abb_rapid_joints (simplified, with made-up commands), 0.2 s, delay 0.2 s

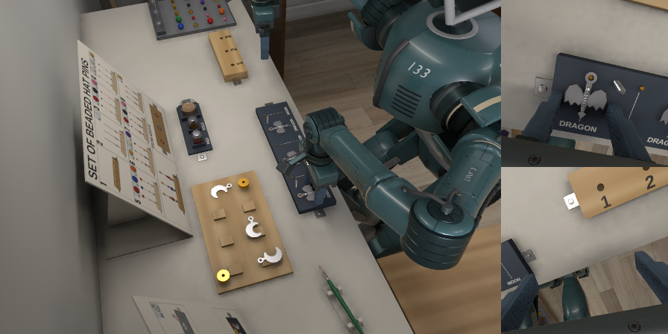R joints 121 74 -101 122 -73 102 -123, 347 -315 132, 0 0 -100, -15 -99 0, 110. L joints 107 40 -105 126 -82 79 -96, 348 124 28, 1 0 -100, 2 -100 0, 51. Torso joints 247. Base. Camera 612 661 843, -14 -61 -78, -97 25 -3
T_ROB_R: MoveAbsJ [121.1,74.3,-100.6,122.1,-72.6,101.8,-122.6], v10, fine, tool0;
T_ROB_R: g_MoveTo 110.0;
T_ROB_L: MoveAbsJ [106.8,40.3,-105.2,125.5,-82.3,79.3,-96.0], v10, fine, tool0;
T_ROB_L: g_MoveTo 50.9;
Set_torso [247.0];
Set_base [0.0,0.0,0.0];

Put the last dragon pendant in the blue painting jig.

T_ROB_R: MoveAbsJ [121.1,74.2,-100.6,122.0,-72.6,101.8,-122.6], v10, fine, tool0;
T_ROB_L: MoveAbsJ [110.0,41.2,-101.4,120.8,-76.3,84.2,-101.5], v200, fine, tool0;
T_ROB_L: g_MoveTo 54.9;
